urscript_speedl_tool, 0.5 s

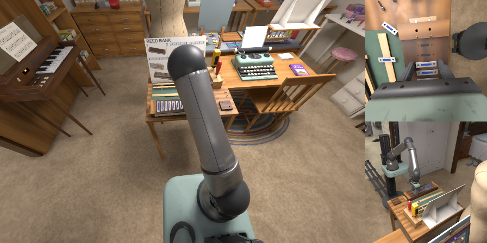R 90 639 593, 13 99 2, 10 0 -100, 62. Camera 1453, 0 82 57, 100 0 0

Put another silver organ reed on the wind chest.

speedl(in_tool([0.024, -0.164, -0.022, 0.00, -0.19, 0.07]), a=5)
rq_move(104)
